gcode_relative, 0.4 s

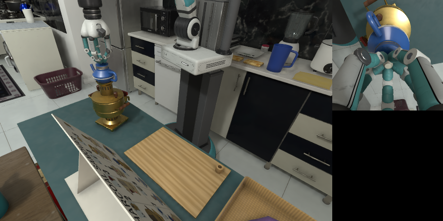R 571 73 1093, -1 1 -100, 55 -84 -1, 11, tips 0 -13 146, 13 -4 146, 8 11 146, -8 11 146, -12 -4 146. Base. Camera 756 805 1341, -48 -67 -57, -83 56 3

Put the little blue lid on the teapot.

G91 G1 X0.0 Y0.0 Z0.0 A0.0 B0.0 C0.0 S19.7
M100 (thumb) 0.0 -15.1 5.4
M100 (index) 18.1 -5.1 7.8
M100 (middle) 11.5 14.7 7.4
M100 (ring) -11.0 16.3 8.2
M100 (little) -18.4 -6.3 8.1
